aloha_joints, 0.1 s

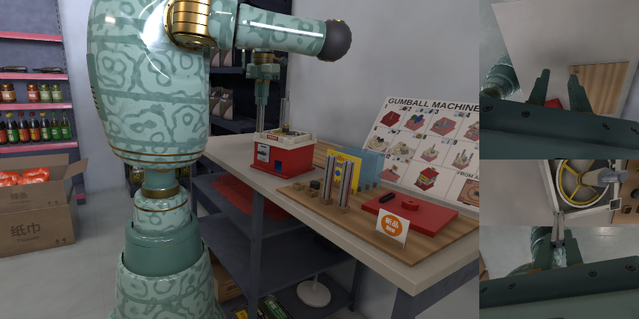R joints 88 26 -81 123 130 -122 124, 339 -64 1060, 0 0 -100, 26 -97 0, 17. L joints 111 52 -88 84 147 -133 -25, 507 340 1187, 0 0 -100, 95 -30 0, 30. Torso joints 378. Base. Camera -174 -877 1143, 45 84 -29, 88 -47 3
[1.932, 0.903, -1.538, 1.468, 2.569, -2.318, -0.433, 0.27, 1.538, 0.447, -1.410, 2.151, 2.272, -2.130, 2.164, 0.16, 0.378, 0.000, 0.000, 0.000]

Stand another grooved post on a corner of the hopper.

[1.932, 0.903, -1.538, 1.468, 2.569, -2.318, -0.433, 0.27, 1.524, 0.450, -1.414, 2.154, 2.253, -2.126, 2.161, 0.00, 0.378, 0.000, 0.000, 0.000]
